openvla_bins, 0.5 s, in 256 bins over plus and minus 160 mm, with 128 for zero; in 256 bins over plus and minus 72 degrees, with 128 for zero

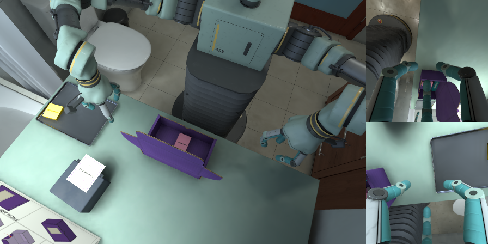R -251 -47 694, -4 44 90, -45 -81 38, 77, tips 0 -46 147, 40 23 146, -40 23 146. L 261 70 601, -23 39 89, 27 91 -33, 44, tips 0 30 147, 26 -15 147, -26 -15 147. Base. Camera 745, 4 -40 -92

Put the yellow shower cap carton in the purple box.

36 119 133 132 107 83 138 128 128 128 128 128 128 128 128 128 128 128 128 128 128 128 78 128 128 128 128 128 128 128 128 128 128 128 128
